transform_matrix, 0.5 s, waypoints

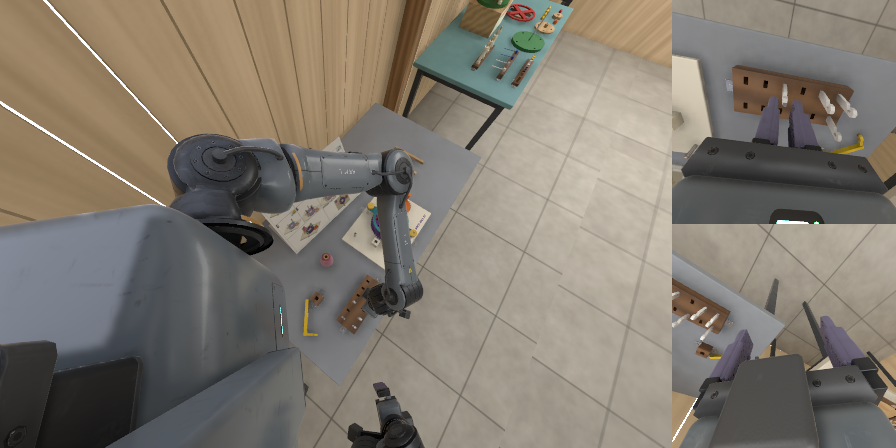R 254 -197 220, 0 0 -100, 0 -100 0, 94. L 302 73 105, 0 1 -100, -73 -69 0, 17. Base. Head 80 68. Camera 170 56 954, 6 37 -93, 98 -17 0
right matrix: 1.000 0.000 0.000 0.254 0.000 -1.000 -0.001 -0.197 0.000 0.001 -1.000 0.220; gripper: 0.094
left matrix: 0.686 -0.728 -0.003 0.302 -0.728 -0.686 0.006 0.073 -0.006 -0.002 -1.000 0.105; gripper: 0.017
base: 0.000 0.000 0.000
head: 1.397 1.188

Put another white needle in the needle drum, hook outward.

right matrix: 1.000 0.000 0.000 0.254 0.000 -1.000 0.000 -0.197 0.000 0.000 -1.000 0.220
left matrix: 0.673 -0.739 0.004 0.303 -0.739 -0.673 -0.005 0.072 0.007 0.000 -1.000 0.079
head: 1.396 1.188
